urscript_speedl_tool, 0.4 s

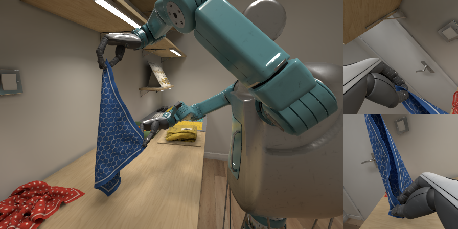R -103 238 582, -22 54 -81, -97 -4 24, 0, tips 15 39 126, 20 51 126, 3 50 126. L -209 -27 555, -32 89 -31, 65 45 61, 0, tips 15 -42 123, 21 -55 125, 4 -52 124. Base. Camera 1220, 0 22 98, 100 -1 0

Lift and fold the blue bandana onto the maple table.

speedl(in_tool([0.026, -0.041, -0.085, -0.18, -0.35, 0.14]), a=5) # right
rq_move(255) # right
set_thumb([0.000, 0.000, 0.000]) # right
set_index([0.000, 0.000, 0.000]) # right
set_middle([0.000, 0.000, 0.000]) # right
speedl(in_tool([-0.030, 0.005, 0.043, -0.17, 0.00, -0.04]), a=5) # left
rq_move(254) # left
set_thumb([0.000, 0.000, 0.000]) # left
set_index([0.000, 0.000, 0.000]) # left
set_middle([0.000, 0.000, 0.000]) # left
set_base([0.000, 0.000, 0.000])
